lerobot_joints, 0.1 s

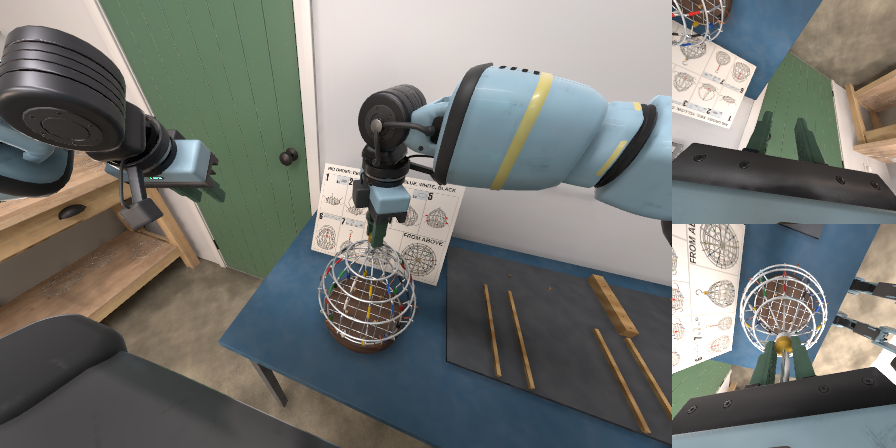R joints 129 2 -98 76 -69 88 -44, 481 53 295, 0 0 -100, -90 -44 0, 22. L joints 138 74 -87 135 84 -98 -105, 409 344 371, 53 16 -84, -30 96 0, 32. Torso joints 458. Base. Head 18 40. Camera 162 26 584, 73 24 -64, 31 -95 0
{"right_j1.pos": 129.3, "right_j2.pos": 1.6, "right_j3.pos": -97.8, "right_j4.pos": 75.6, "right_j5.pos": -69.3, "right_j6.pos": 88.1, "right_j7.pos": -44.0, "right_grip.pos": 20, "left_j1.pos": 137.6, "left_j2.pos": 74.4, "left_j3.pos": -86.8, "left_j4.pos": 135.3, "left_j5.pos": 83.7, "left_j6.pos": -98.0, "left_j7.pos": -104.9, "left_grip.pos": 29, "t1.pos": 458.4, "forward.pos": 0.0, "left.pos": 0.0, "turn_left.pos": 0.0, "pan.pos": 18.1, "tilt.pos": 40.1}

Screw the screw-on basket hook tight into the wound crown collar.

{"right_j1.pos": 129.8, "right_j2.pos": 1.6, "right_j3.pos": -98.5, "right_j4.pos": 75.6, "right_j5.pos": -68.7, "right_j6.pos": 87.6, "right_j7.pos": -36.2, "right_grip.pos": 0, "left_j1.pos": 137.6, "left_j2.pos": 74.4, "left_j3.pos": -86.8, "left_j4.pos": 135.3, "left_j5.pos": 83.7, "left_j6.pos": -98.0, "left_j7.pos": -104.9, "left_grip.pos": 29, "t1.pos": 458.4, "forward.pos": 0.0, "left.pos": 0.0, "turn_left.pos": 0.0, "pan.pos": 18.1, "tilt.pos": 40.1}
